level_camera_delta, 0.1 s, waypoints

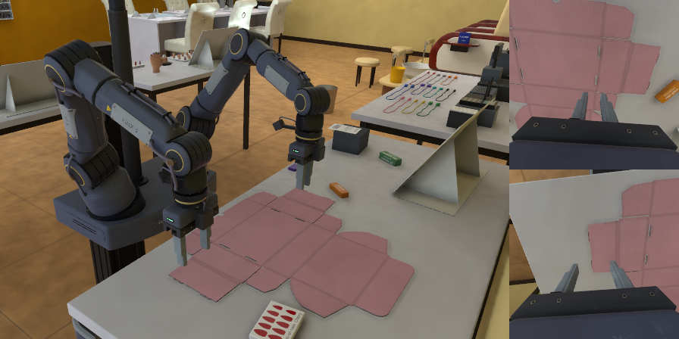R -111 530 730, 1 100 3, 59 -3 81, 59. L 145 508 1017, -2 100 -2, 58 3 81, 23. Base. Camera 1409, 1 42 91, 100 -3 0

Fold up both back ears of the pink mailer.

R534514497497499501471 L531519512503500497477 B500499500
